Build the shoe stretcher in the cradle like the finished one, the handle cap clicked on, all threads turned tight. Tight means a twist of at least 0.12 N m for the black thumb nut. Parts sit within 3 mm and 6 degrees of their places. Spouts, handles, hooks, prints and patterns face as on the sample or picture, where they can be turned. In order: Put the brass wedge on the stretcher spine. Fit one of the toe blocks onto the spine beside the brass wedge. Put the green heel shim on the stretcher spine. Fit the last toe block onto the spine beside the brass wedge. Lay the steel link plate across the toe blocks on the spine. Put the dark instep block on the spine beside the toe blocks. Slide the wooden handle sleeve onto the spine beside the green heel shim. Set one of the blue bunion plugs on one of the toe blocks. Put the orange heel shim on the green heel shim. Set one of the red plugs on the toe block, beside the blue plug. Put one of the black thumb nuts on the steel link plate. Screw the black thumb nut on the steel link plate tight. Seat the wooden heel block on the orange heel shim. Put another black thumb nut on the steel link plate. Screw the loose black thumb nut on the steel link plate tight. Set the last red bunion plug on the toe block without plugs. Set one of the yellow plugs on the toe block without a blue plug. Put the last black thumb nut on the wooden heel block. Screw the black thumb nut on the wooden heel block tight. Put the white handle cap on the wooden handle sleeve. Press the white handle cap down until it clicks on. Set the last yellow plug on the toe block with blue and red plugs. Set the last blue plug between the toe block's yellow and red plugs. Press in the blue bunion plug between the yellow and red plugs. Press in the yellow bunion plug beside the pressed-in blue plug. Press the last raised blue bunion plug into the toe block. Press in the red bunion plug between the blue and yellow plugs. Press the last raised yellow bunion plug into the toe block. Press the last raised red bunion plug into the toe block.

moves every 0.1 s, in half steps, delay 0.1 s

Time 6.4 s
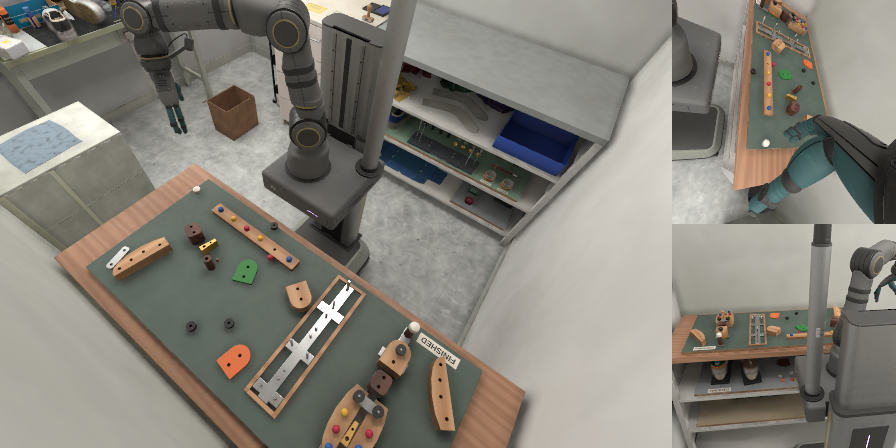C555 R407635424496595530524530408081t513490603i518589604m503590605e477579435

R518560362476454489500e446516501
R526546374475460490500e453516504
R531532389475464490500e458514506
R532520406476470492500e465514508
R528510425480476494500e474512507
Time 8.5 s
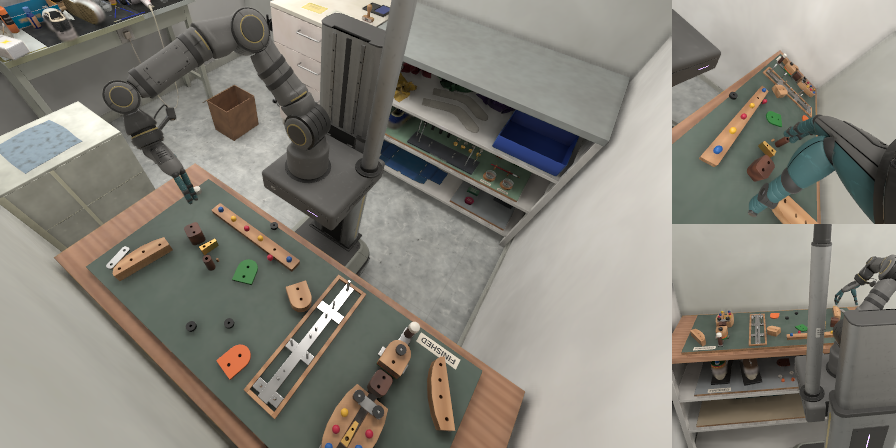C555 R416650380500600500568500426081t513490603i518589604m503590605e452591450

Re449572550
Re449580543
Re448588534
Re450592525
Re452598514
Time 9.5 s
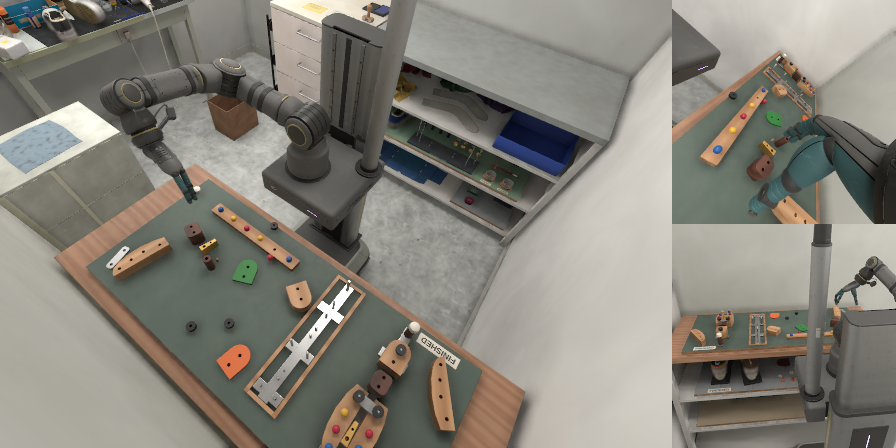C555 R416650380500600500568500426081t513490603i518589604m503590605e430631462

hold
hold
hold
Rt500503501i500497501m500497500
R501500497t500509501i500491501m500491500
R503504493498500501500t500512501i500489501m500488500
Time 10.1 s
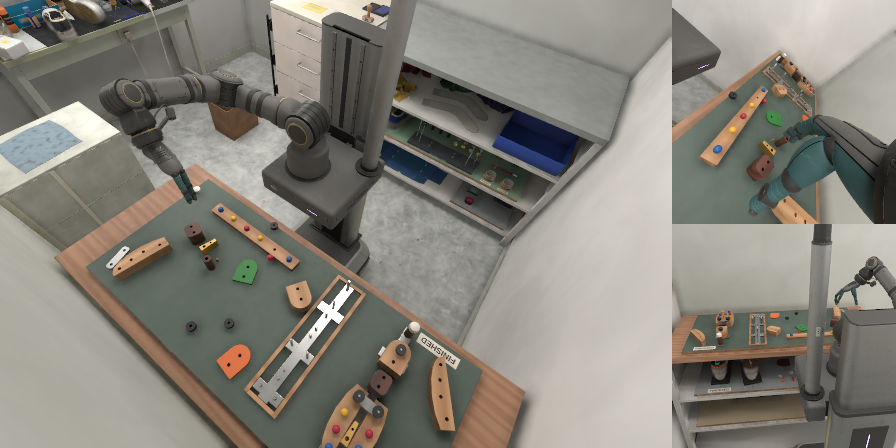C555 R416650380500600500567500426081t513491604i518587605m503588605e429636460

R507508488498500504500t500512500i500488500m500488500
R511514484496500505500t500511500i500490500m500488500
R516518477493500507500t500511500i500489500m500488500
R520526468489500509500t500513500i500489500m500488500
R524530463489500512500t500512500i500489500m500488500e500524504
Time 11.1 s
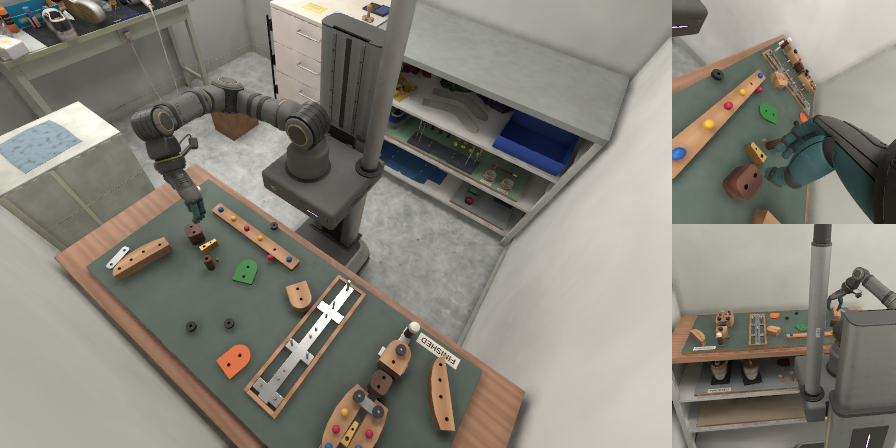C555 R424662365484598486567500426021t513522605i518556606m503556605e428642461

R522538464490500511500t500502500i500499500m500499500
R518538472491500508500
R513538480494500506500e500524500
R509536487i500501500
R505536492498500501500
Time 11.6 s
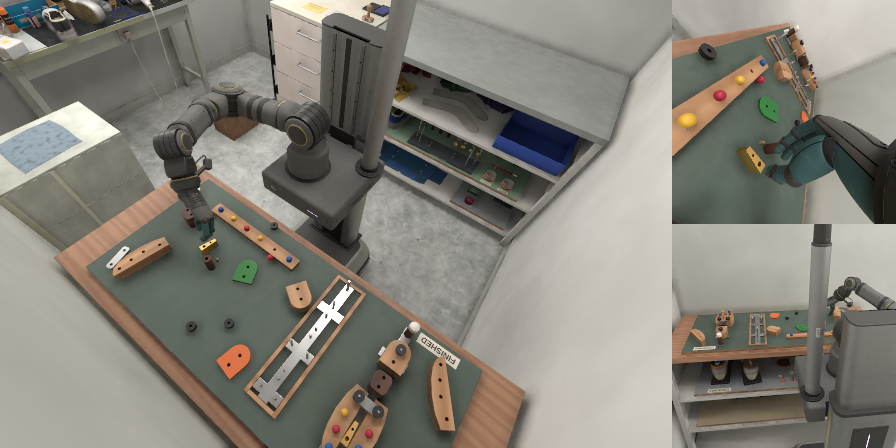C555 R428671359478596480567500426018t513524605i518554606m503555605e428646461

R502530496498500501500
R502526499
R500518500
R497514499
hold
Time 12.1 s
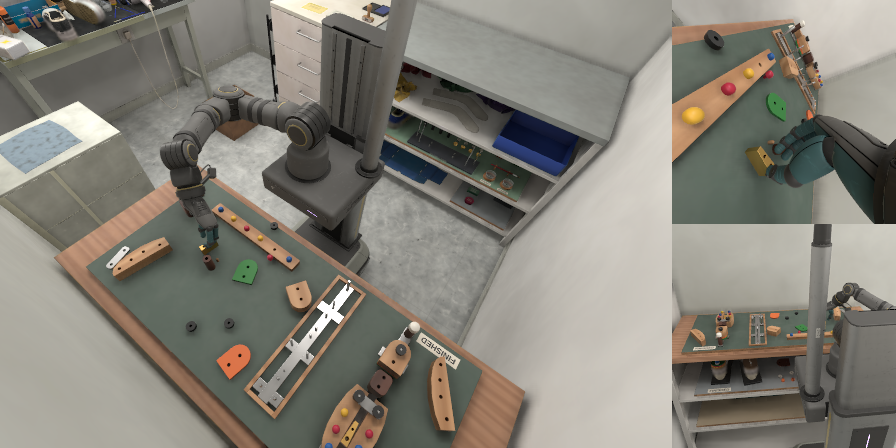C555 R428676359477595479567500426018t513524605i518554605m503555605e429648461

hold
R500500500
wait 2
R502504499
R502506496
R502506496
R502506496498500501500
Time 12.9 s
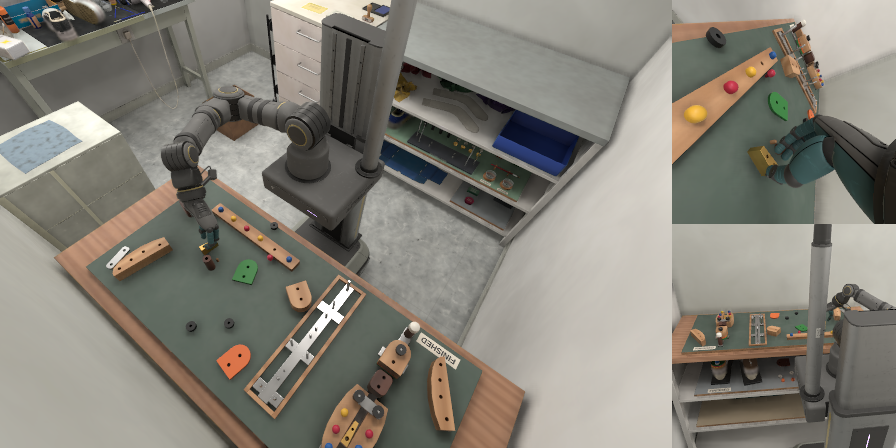C555 R428677359477595479567500426018t513524605i518554605m503555605e429648462

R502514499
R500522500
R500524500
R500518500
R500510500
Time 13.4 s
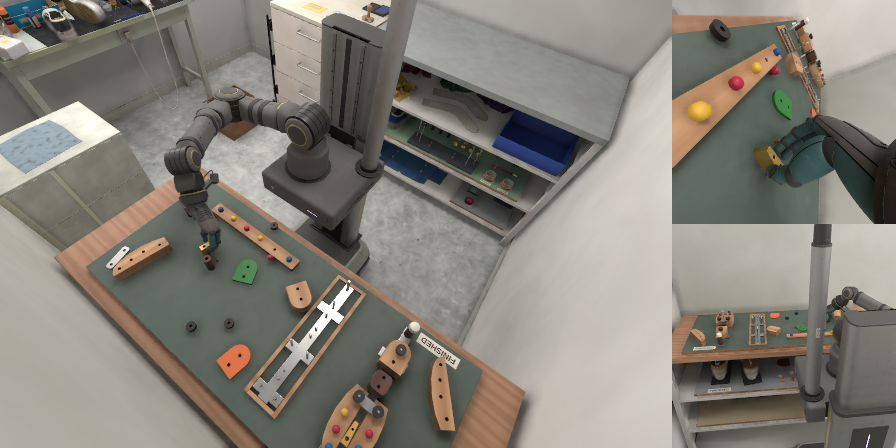C555 R429681358477595479567500426018t513524605i518554605m503555605e429650462

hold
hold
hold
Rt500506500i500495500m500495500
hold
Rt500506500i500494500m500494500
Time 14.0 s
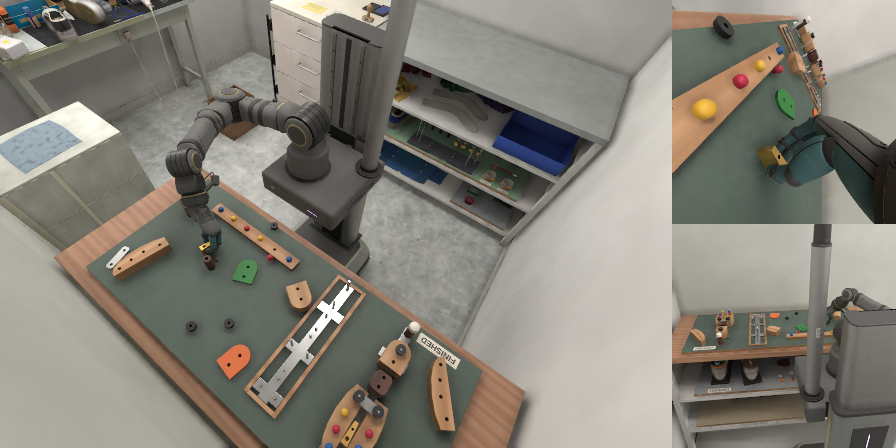C555 R429682359477595479567500426014t513526605i518552606m503553606e429650462

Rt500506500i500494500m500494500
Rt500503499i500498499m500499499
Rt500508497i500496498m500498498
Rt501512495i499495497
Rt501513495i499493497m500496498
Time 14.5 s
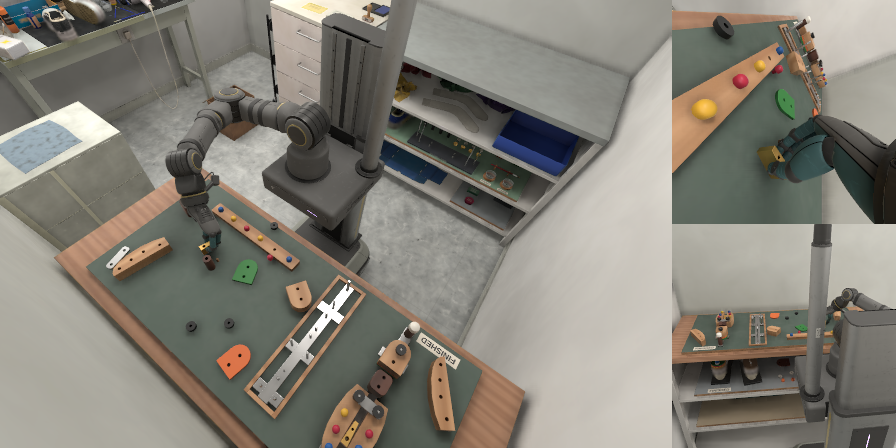C555 R429682359477595479567500426008t513529605i518549605m503550605e429650462

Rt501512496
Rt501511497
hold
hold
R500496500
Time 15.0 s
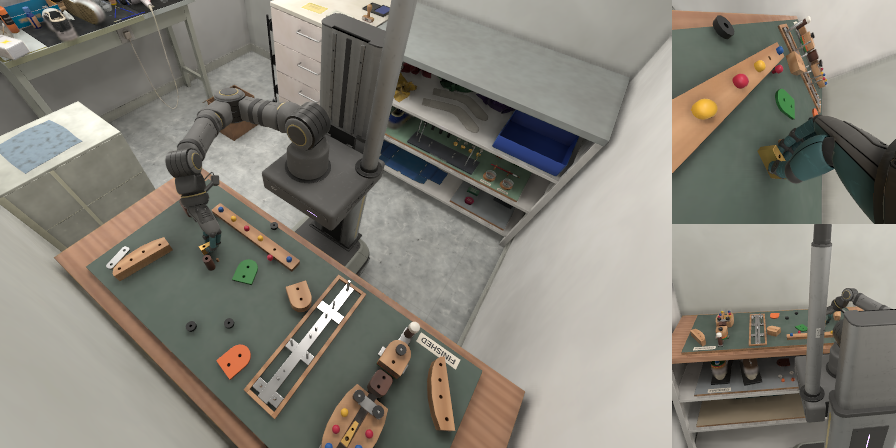C555 R429682359477595479567500426007t513530605i517549605m503550605e429650462

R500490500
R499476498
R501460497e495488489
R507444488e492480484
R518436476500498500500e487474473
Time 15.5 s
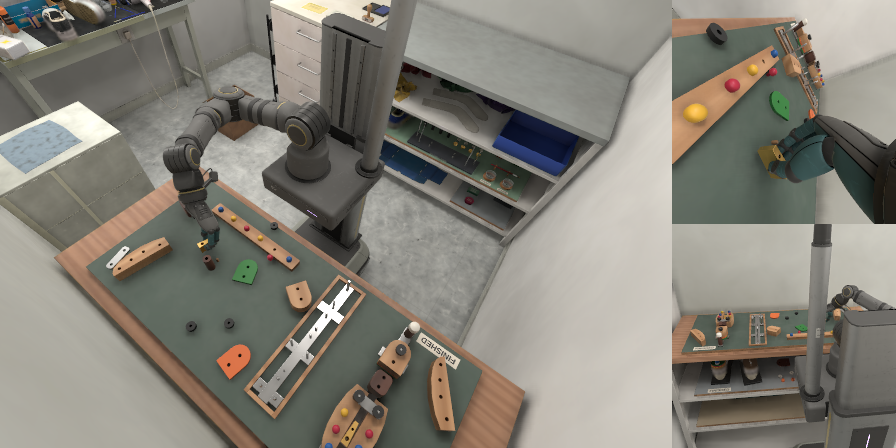C555 R429677358477595479567500426007t513530605i517549605m503550605e429649462

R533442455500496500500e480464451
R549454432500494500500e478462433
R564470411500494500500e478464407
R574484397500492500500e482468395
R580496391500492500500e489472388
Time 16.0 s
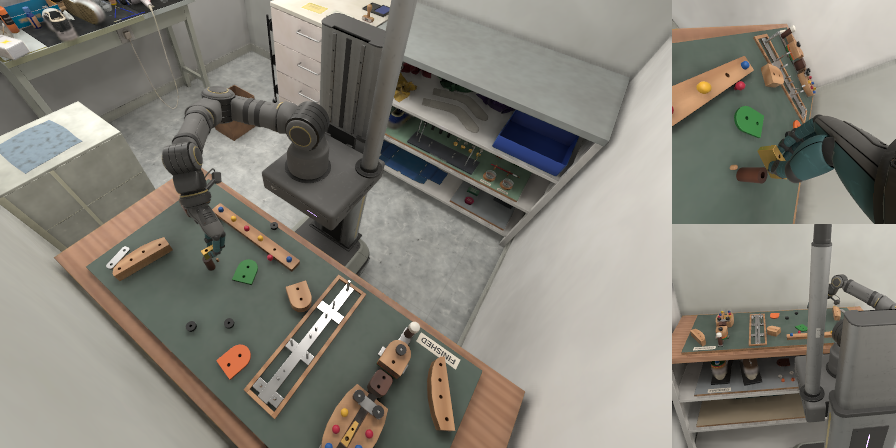C555 R440667342478595479570500429007t513530605i517549605m503550605e424640445

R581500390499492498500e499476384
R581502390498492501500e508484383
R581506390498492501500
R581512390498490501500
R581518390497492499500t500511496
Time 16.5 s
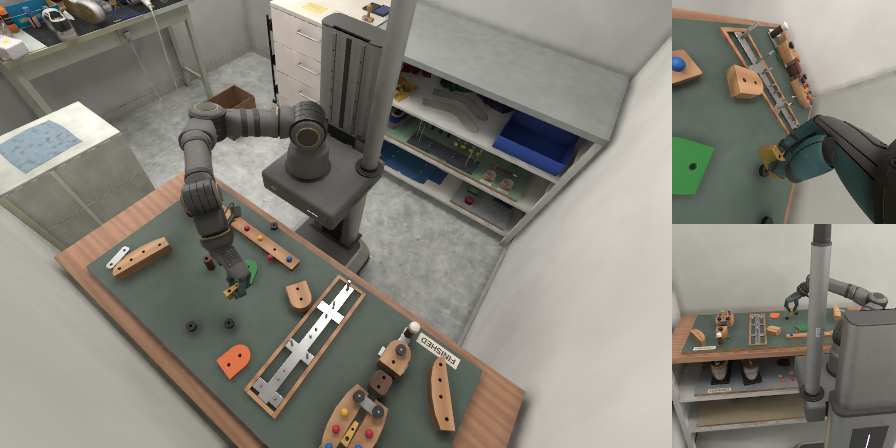C555 R457667320479595478574501433007t513530605i517549605m503550605e425636423

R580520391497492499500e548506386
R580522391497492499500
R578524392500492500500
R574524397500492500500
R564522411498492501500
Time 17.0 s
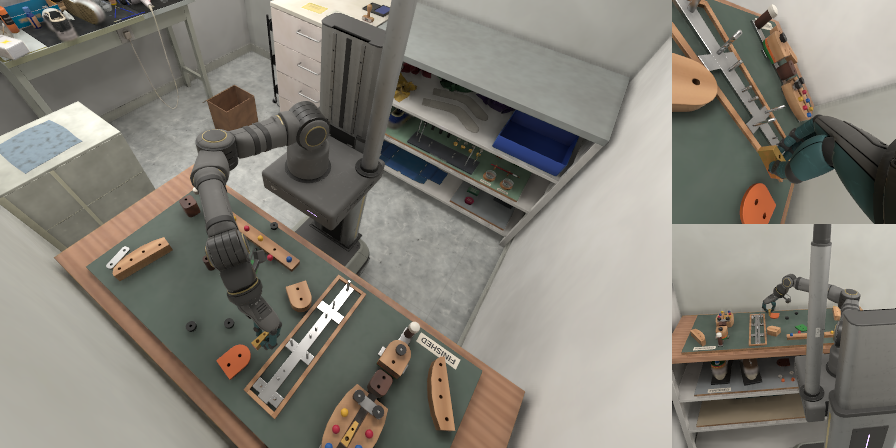C555 R475672295481595476579500438007t512530604i517549605m503550605e437636397

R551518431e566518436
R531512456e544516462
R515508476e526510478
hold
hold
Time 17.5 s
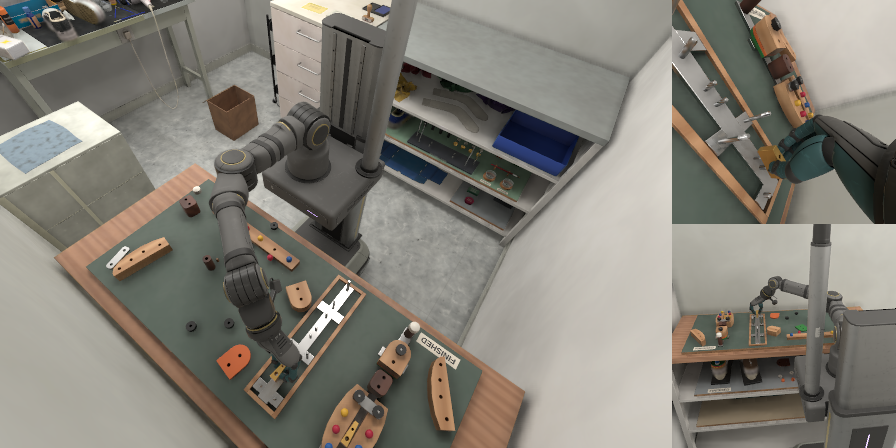C555 R485675283481595475581500441007t512530604i517549605m503550605e450638383

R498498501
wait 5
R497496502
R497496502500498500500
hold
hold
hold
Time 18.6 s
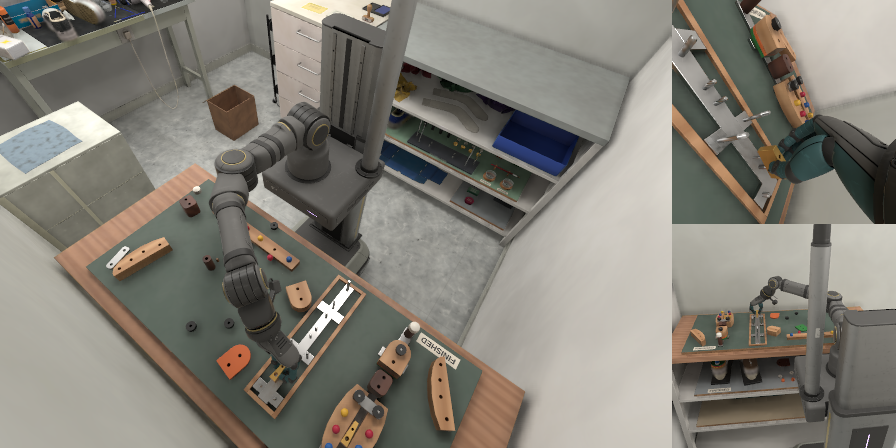C555 R484675282481595475581500441007t512530604i517549605m503550605e450638383

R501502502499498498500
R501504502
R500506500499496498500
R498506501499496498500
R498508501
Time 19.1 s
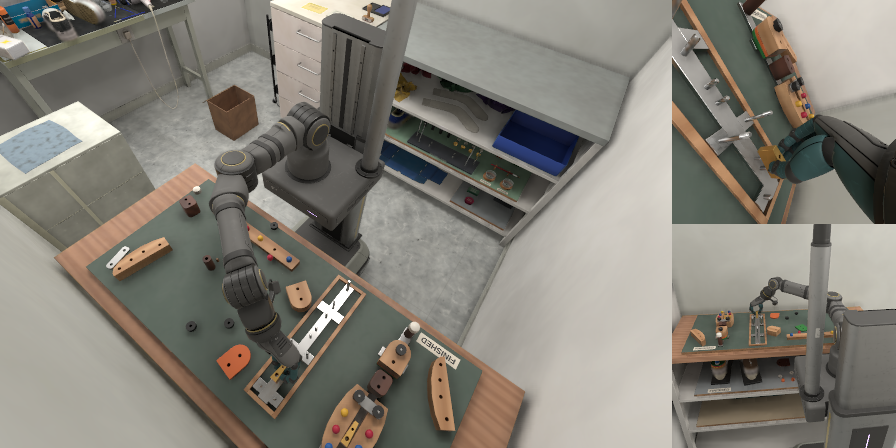C555 R485676282483595474582499443007t512530604i517549605m503550605e450639383

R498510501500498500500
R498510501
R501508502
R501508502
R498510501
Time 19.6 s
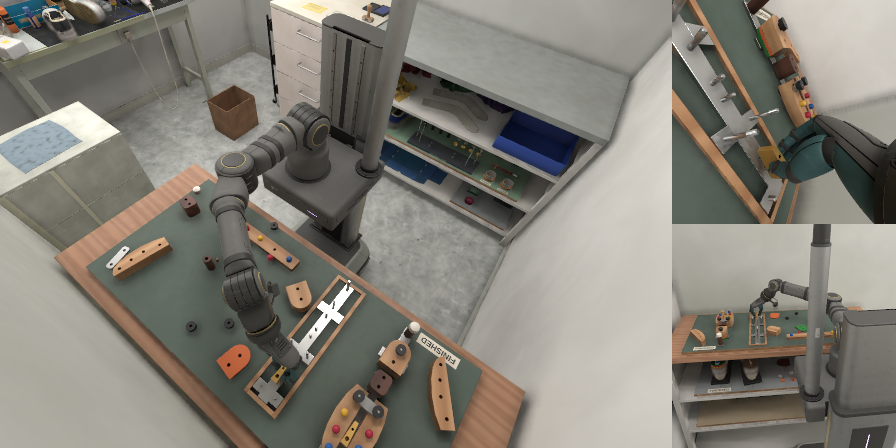C555 R485679282483595474583499444007t512530604i517549605m503550605e450640383

R498510501
R498508501
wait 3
R498500501t500505498i500497499m500498499
Rt500499500i500499500m500499500
Ri500501500m500501500
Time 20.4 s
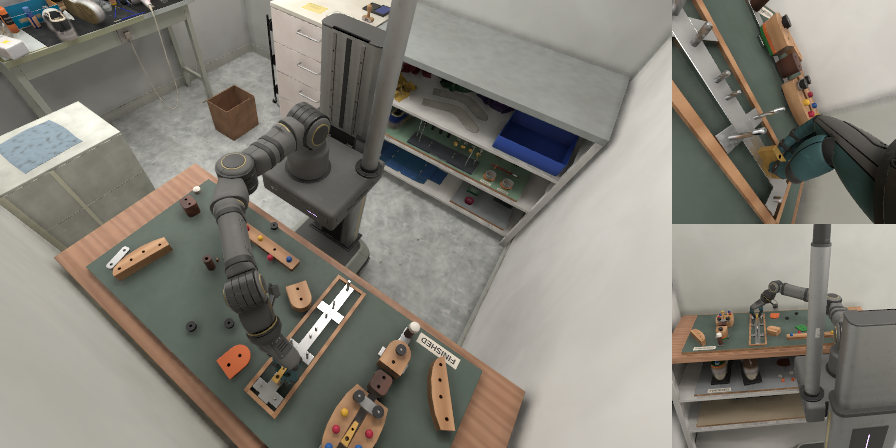C555 R485681282483595474583499444008t512530604i517549605m503550605e450641383

Rt500499500i500502500m500502500
Rt500499500i500503500m500503500
Rt500498500i500503500m500503500
Rt500491500i500508500m500508500
Rt501486500i500513500m500513500
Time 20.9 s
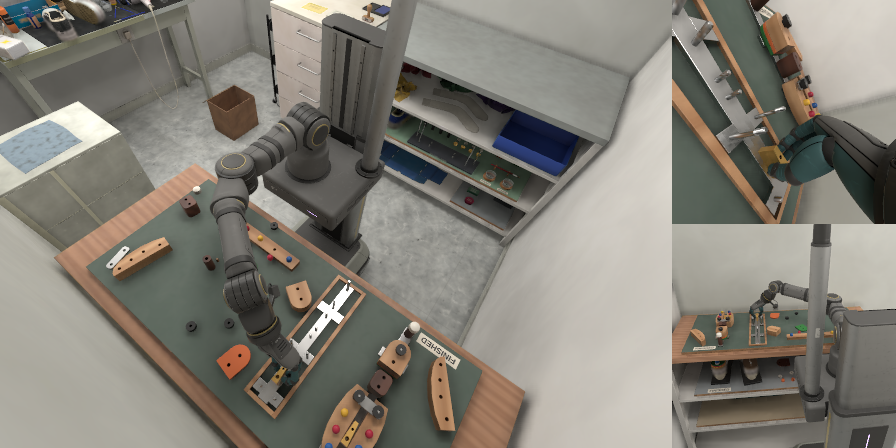C555 R485681282483595474583499444017t512525605i517554605m503555605e450641383

Rt501483500i500517500m500516500
Rt501482500i500518500m500517500
Ri500512500m500511500
hold
hold
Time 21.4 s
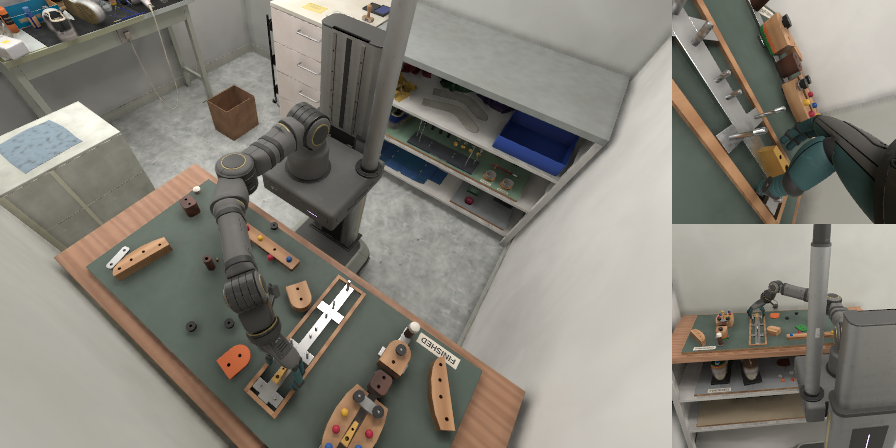C555 R485681282483595474583499444058t513504605i517575605m503575606e450641383

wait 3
R498494501
R498488501
R497474502
R494460506
R483456514502502499500
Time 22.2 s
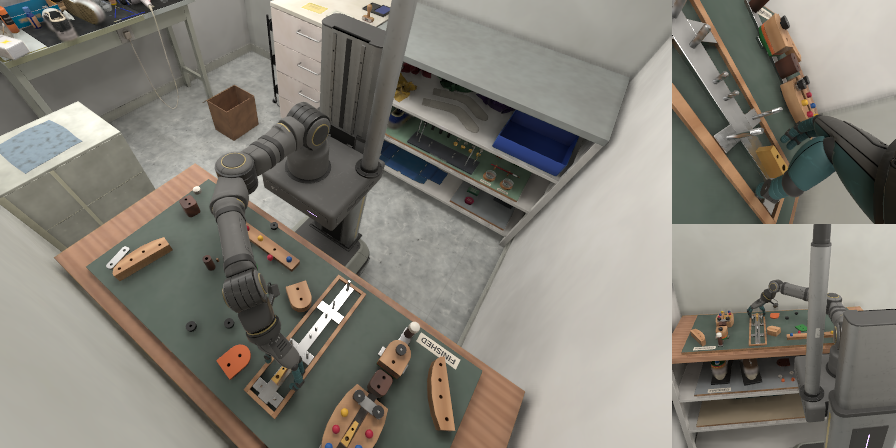C555 R484678282483595473583499444060t513503605i517576605m503575606e450639383

R465468527503502498500
R441482545505504497500e454500539
R419492562506506494500e436508560
R401496576507506493500e431510571
R393498581510508493500e437506576
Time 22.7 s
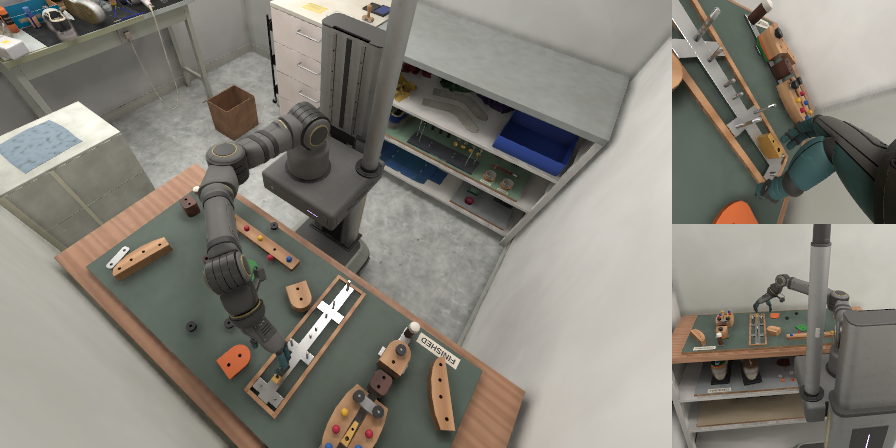C555 R475673290484596476581499442060t513503605i517576605m503575606e443638389

R390500583510508493500e443510582
R388500584510508493500e451512579
R389498586510506493500e458512579
R391498585510506493500e466510569
R391500585510508493500e472512568
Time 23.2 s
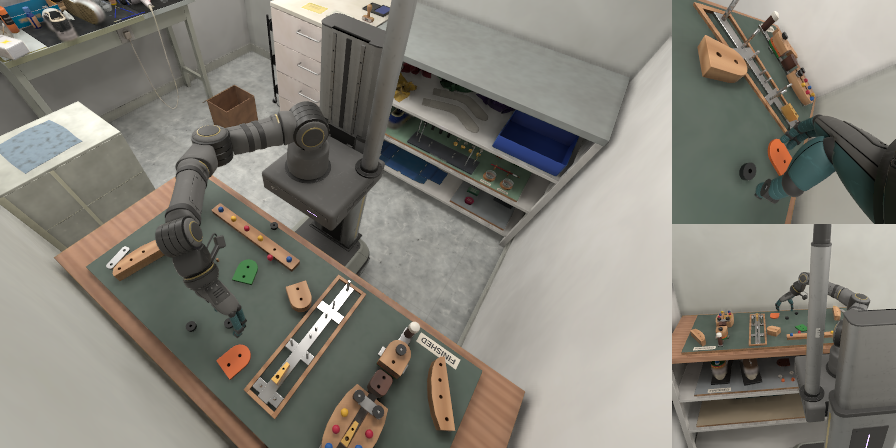C555 R451673309488598483578499437060t513503605i517576605m503575606e430640407

R390500583510508493500
R388500584510508493500
R388498584510508493500
R390500583509508492500e490506544
R390500583509508492500e493508533
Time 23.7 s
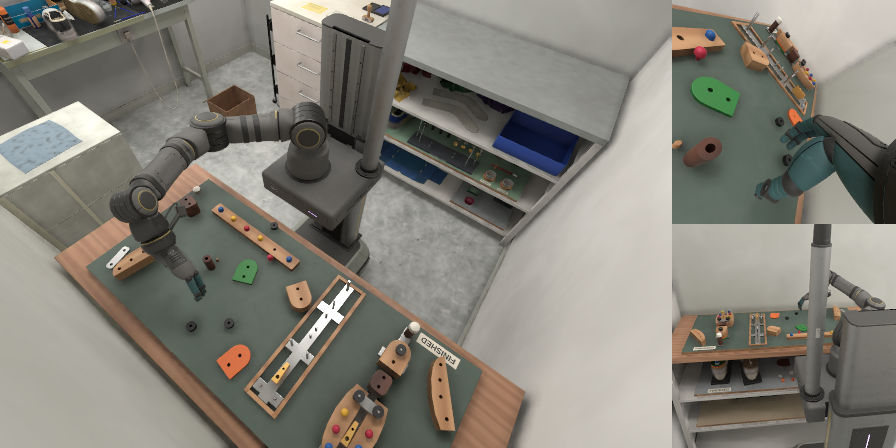C555 R426673328493599491574499432060t513503605i517576605m503575606e425642422

R391504582509506492500
R393508581510506493500
R405514574508506495500
R420516561507506496500
R443514544505506497500
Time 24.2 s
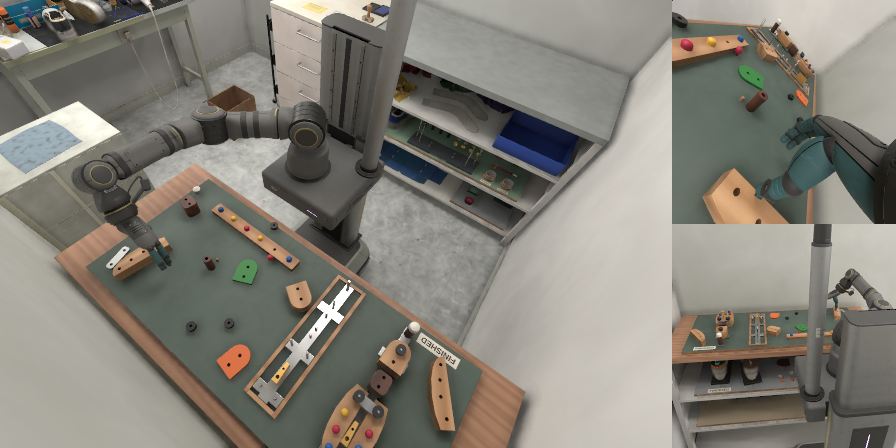C555 R402674347499600498570499429060t513503605i517576605m503575606e424642428

R465510527
R484506513
hold
hold
hold
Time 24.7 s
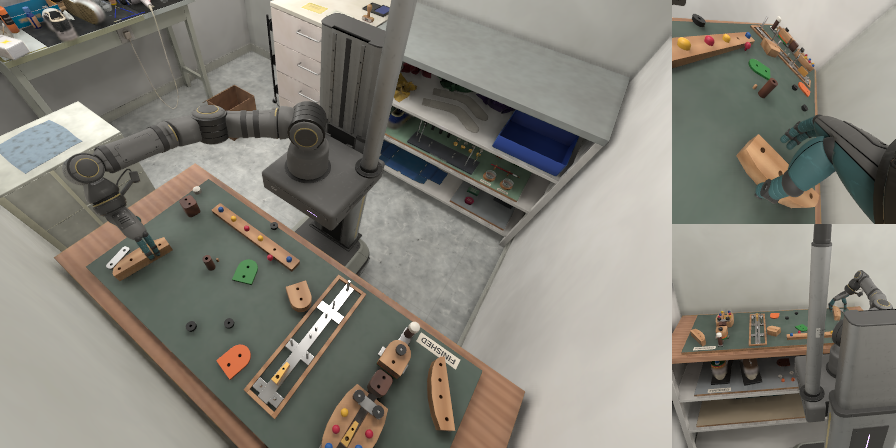C555 R394676353500600500568500427060t513503605i517576605m503575606e424642429

hold
hold
hold
R501500497
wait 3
R498508501t500502500i500497500m501497500
R498516501t500504500i500495500m501495500
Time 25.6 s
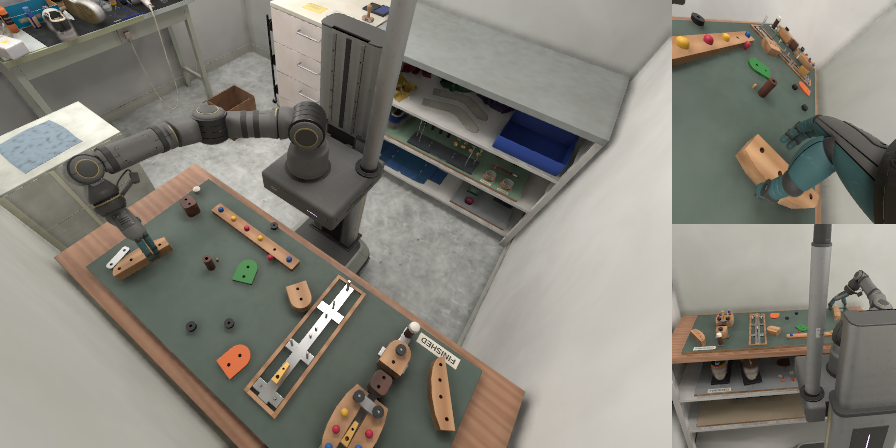C555 R394677353500600500568500427060t513503605i517575605m503575606e424642428

R498520501
R500518500t500504500i500495500m500495500
R500514500500498500500t500504500i500495500m500495500
R500510500i500495500m500495500
Rt499504500i500495500m500495500
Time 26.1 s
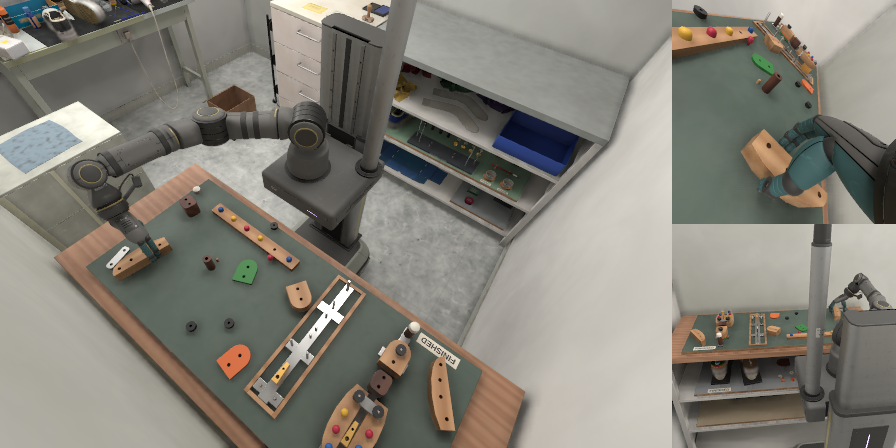C555 R394681353500600500569500427047t513508605i517568605m504568606e424644429

Rt499504500i500495500m500494500e502508499
Rt500504500i500495500m500494500
Rt500504500i500495500m500494500
Rt500505500i500495500m500500499
Rt500500499i500495500
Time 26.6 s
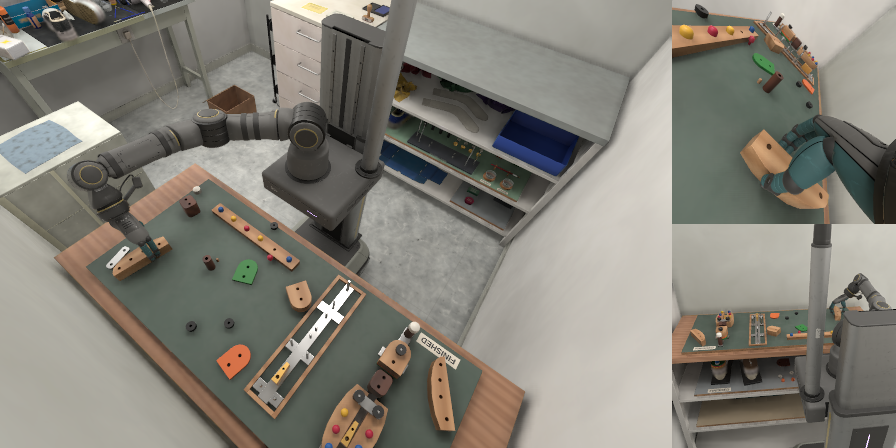C555 R394681353500600500569500427036t513513605i517561605m504561606e424645428

Rt500504499i500497499m500497499
Rt501508499i500495499m500495500
Rt501509499m500495500
hold
hold
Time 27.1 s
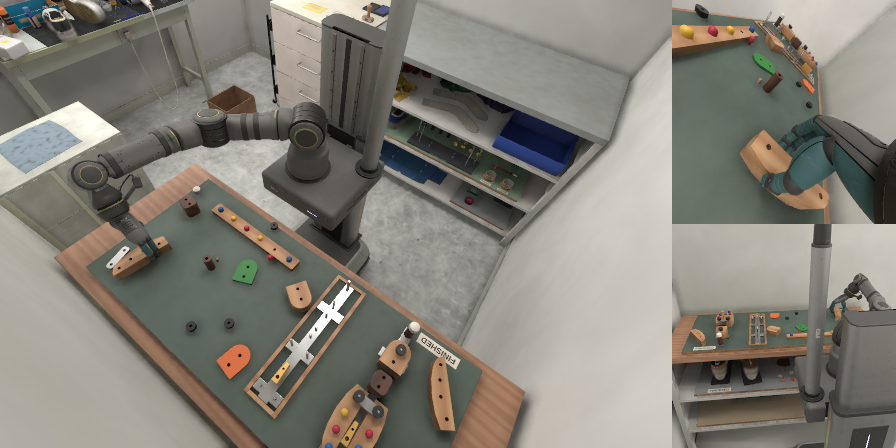C555 R393681353500600500569500427034t513513604i517559605m504560605e424645428

Rt500508499
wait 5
R500496500
R500488500
R503470498
R512452492
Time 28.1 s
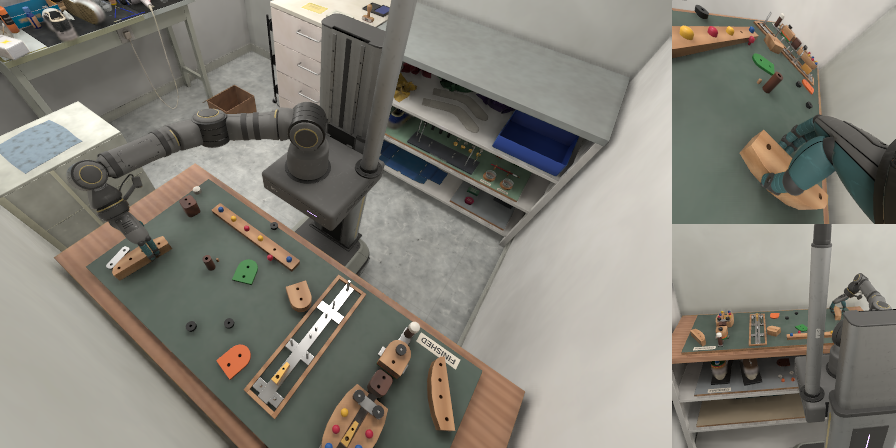C555 R393680353500600500569500427034t513513604i517560605m504560606e424644428

R534436478500498500500
R557430463
R584436446498494501500e503482491
R602450434498494501500e504488483
R616470425497492502500e504494476
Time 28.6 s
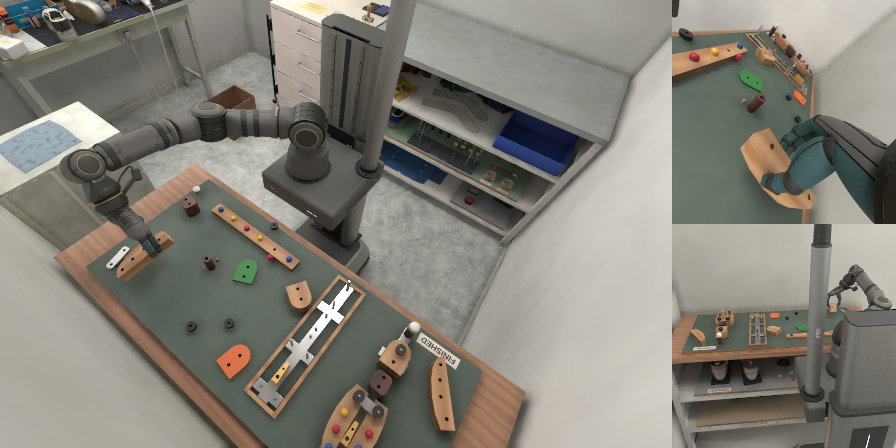C555 R402668347500600500570500428034t513513604i517560605m504560606e424639427

R621484422497492502500e505492468
R624494422497492502500e508496461
R622498424498492501500e512496449
R621500422498494501500e516496444
R621498422497494499500e521492436
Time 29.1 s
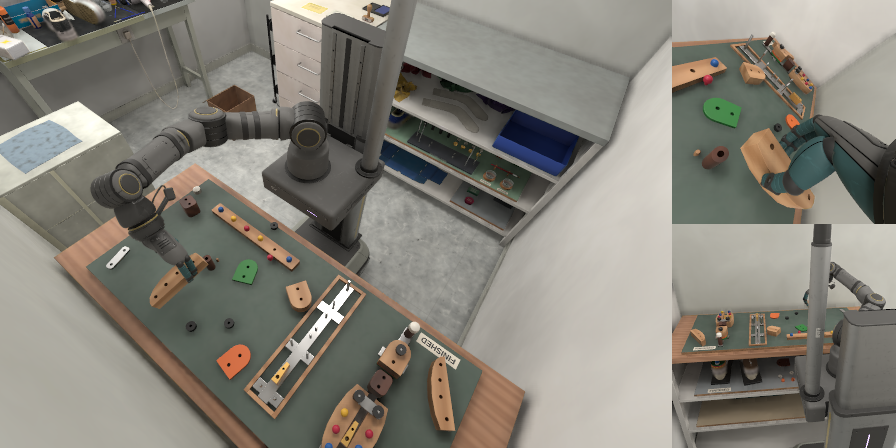C555 R429664330498600498574501433034t513513604i517560605m504560606e426637419

R621498422496492500500e527488435
R622500424496492500500e533492426
R622500423497492502500e541492423
R621500422497494502500e551490420
R619502423497494502500e558490420
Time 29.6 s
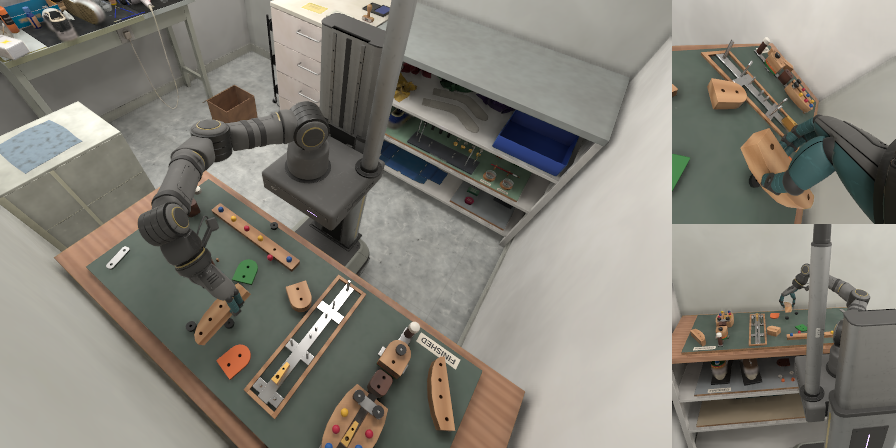C555 R460664310497600496578500438034t513513604i517560605m504560606e435635399

R614502426496494500500e563494424
R599502436497494499500e564496433
R579502449497494499500e558498446
R552500466
R530498483498498501500
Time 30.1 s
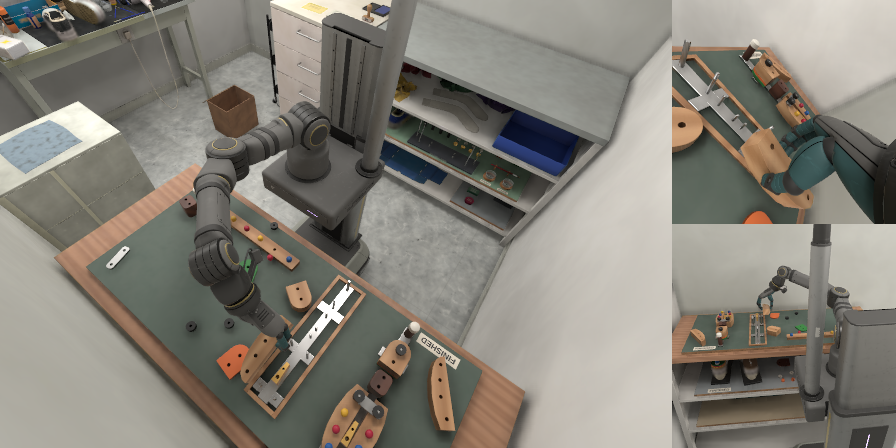C555 R481665296497600495581500441034t513513604i517560605m504560606e446634387

R510498493
hold
hold
hold
hold
hold
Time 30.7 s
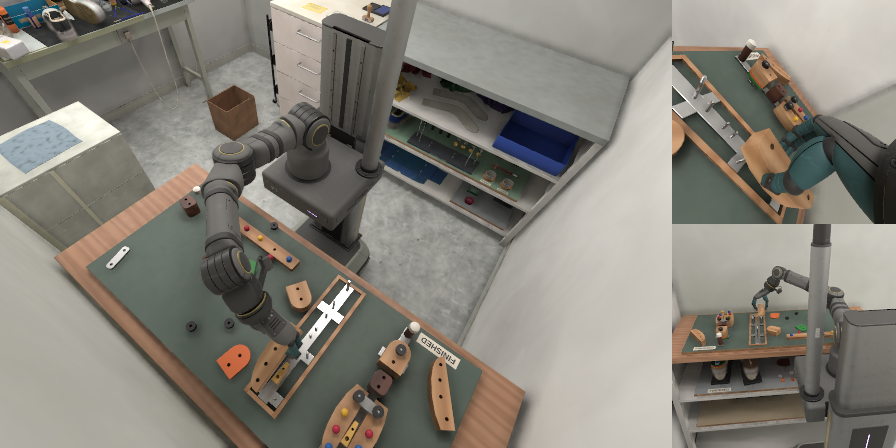C555 R485665293496600494581500442034t513513604i517560605m504560606e450633384

R499498503
R498498504
hold
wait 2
R498500501493504504500
R498502501487506506500
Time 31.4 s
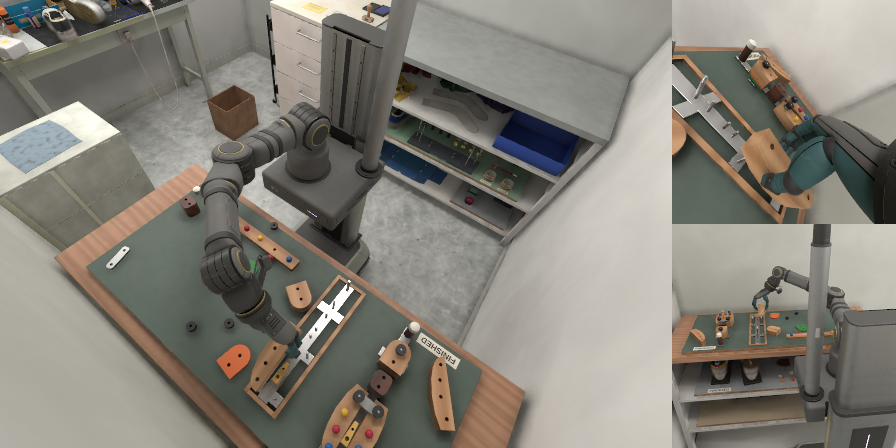C555 R485665293496600494581500442034t513513604i517560605m504560606e449633384

R499502503482506509500
R499502503482504509500
R499504503483502511500
R499504503484500508500
R499506503489500505500
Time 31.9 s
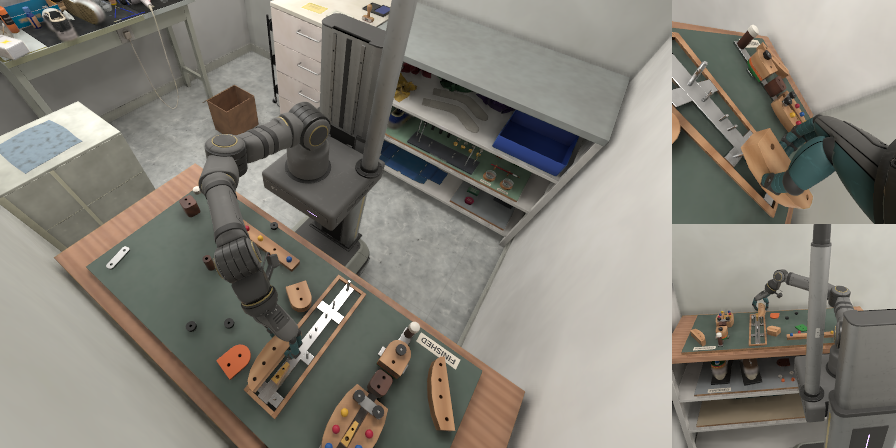C555 R485666293488598482579498439034t513513604i517560605m504560606e444632389

R498508501
R498510501
R498510501
R498514501
R498516501e497514499
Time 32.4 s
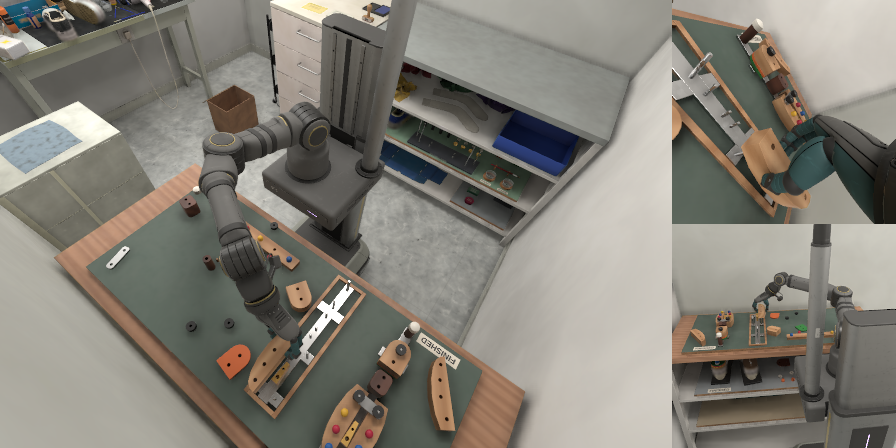C555 R485668293487597479579497439034t513513604i517560605m504560606e443633390

R498520501
R501520502
R501520502500498500500
R501520502500496500500
R501522502
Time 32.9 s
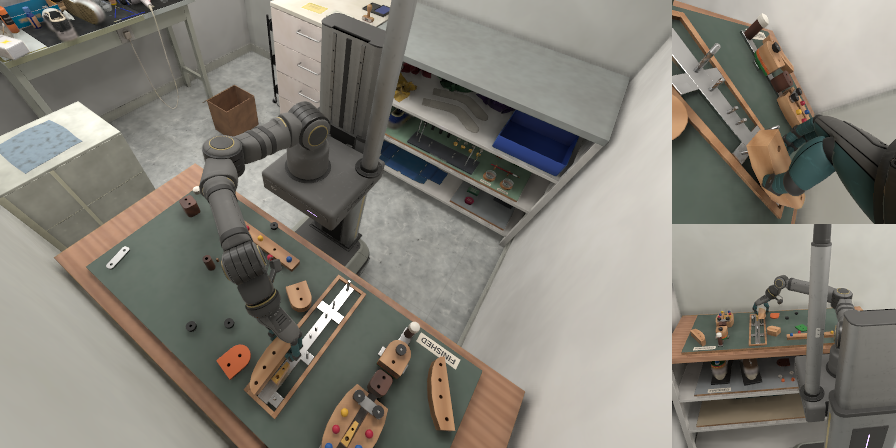C555 R485672293487597478580497440034t511513604i517559605m504560606e442635390

R500520500
hold
hold
R498506501
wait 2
Rt502506500i500497500m500498500
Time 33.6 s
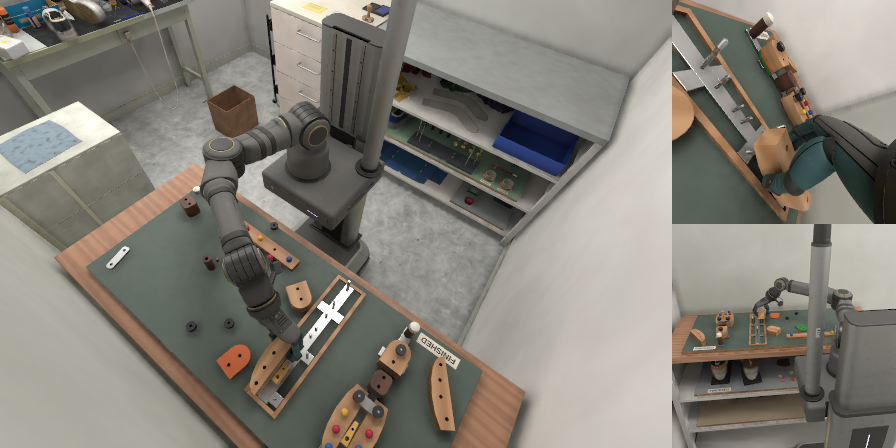C555 R485675293487597478580497440034t512513604i517559605m504560605e442636390

Rt501502500i500499500m500499500
Rt500499500i500501500m500501500
Rt500499500i500501500m500501500
Rt500498500i500502500m500502500
Rt500498500i500503500m500503500
Rt500495500i500506500m500506500
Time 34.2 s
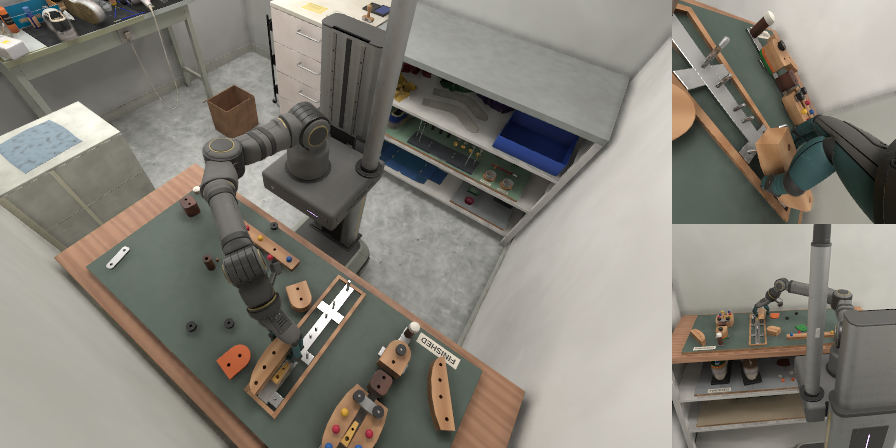C555 R485676293487597478580497440038t512511604i517562606m504562606e442637390

Rt500497500i500506500m500506500
Rt501500500
Rt501502500
hold
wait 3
R493492500514500481500
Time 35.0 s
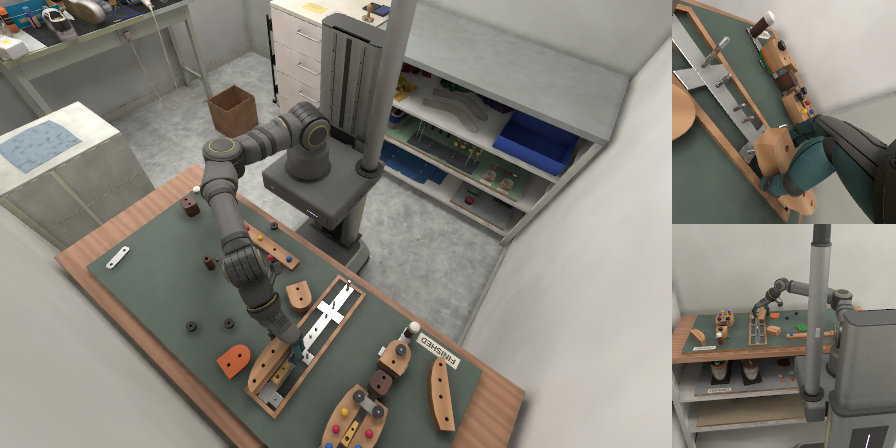C555 R485676293487597478580497440045t513510604i517568606m504568606e442636390

R487484499528500463500
R483480496534500454500
R486482497531500456500
R490486499524500468500
R493490500516500477500
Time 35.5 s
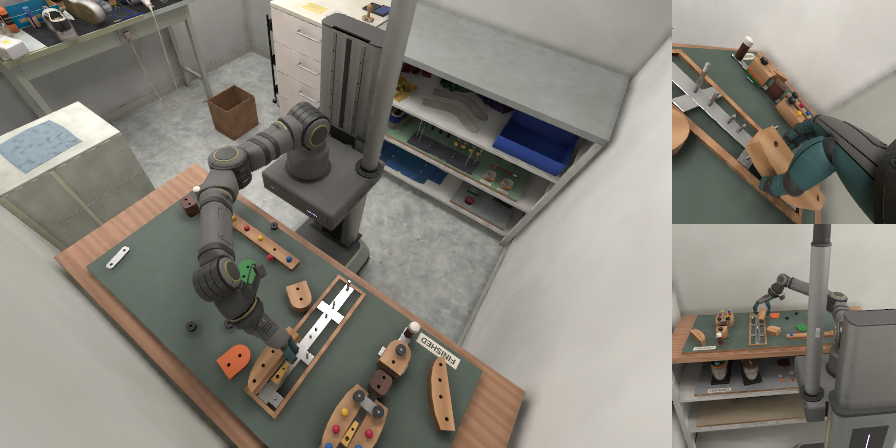C555 R483673293511599496578489439045t513510604i517568606m504568606e446640386

hold
hold
hold
Rt500503500i500497499m500496499
Rt500506500i500495499m500494499
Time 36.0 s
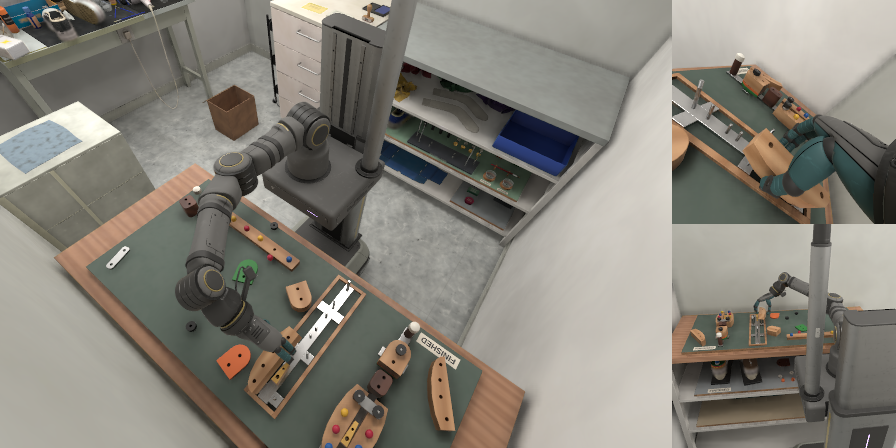C555 R483672293521598503577486438045t513510604i517568606m504568606e449641383

Ri500495500
Rt500505500i500495500m500495500
Rt500499500m500495500
Rt500504500i500498500m500499500
Rt501513498i500493499m500498499
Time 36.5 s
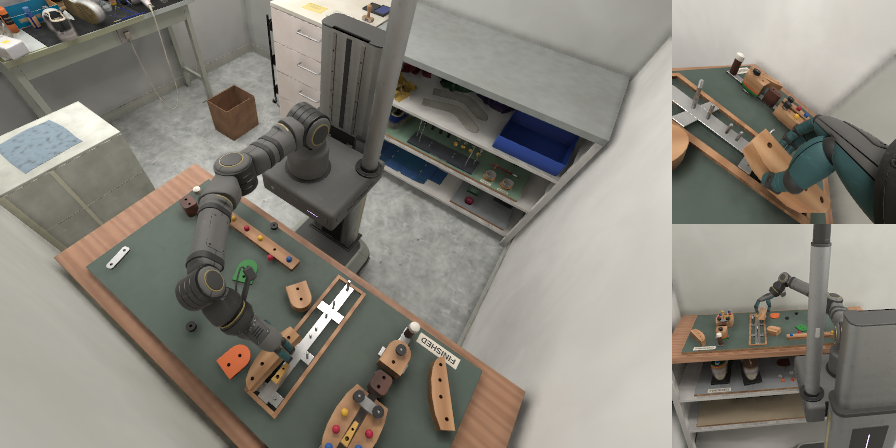C555 R483672293521598503577486438036t513513605i517562605m504561605e449641383

Rt501523494i500488497m500496498
Rt501523494i500486497m500493498
Rt501523493i500484496m500491497
Rt502522494
hold
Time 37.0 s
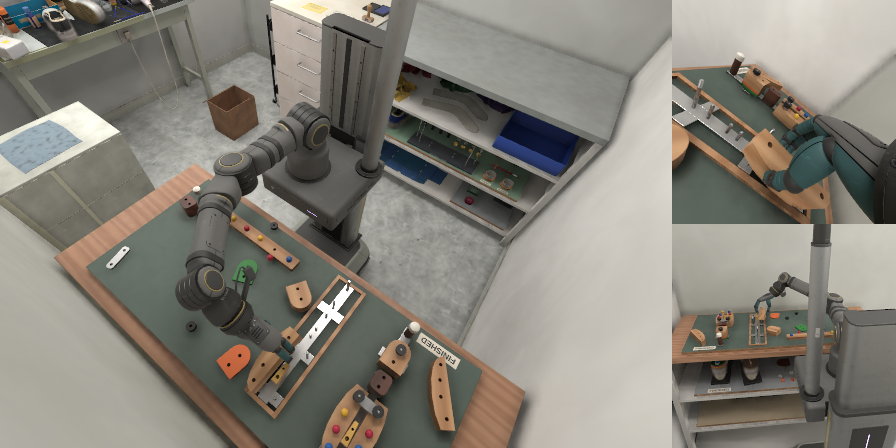C555 R483672293521598503577486438032t513517604i518562605m504562605e449641383

hold
hold
Rt503522494i499487497m500491498
hold
hold
hold
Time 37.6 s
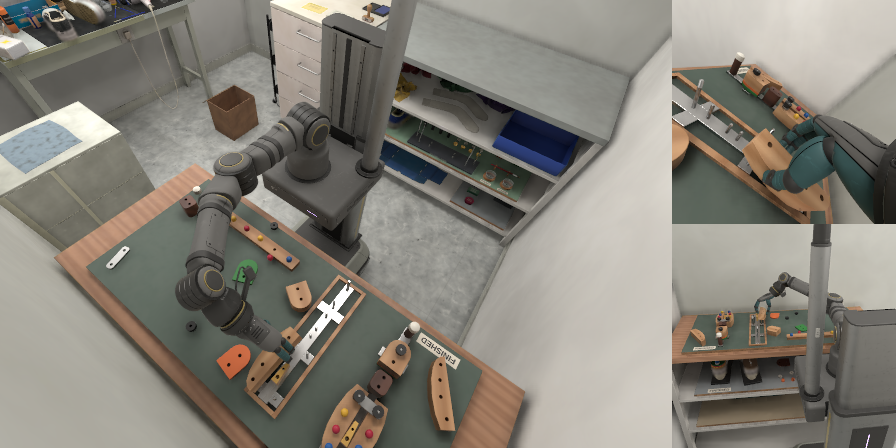C555 R483672293521598503577486438032t514517604i517562605m503561605e449641383

Rt501522494
hold
hold
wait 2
R498490501
R498482501
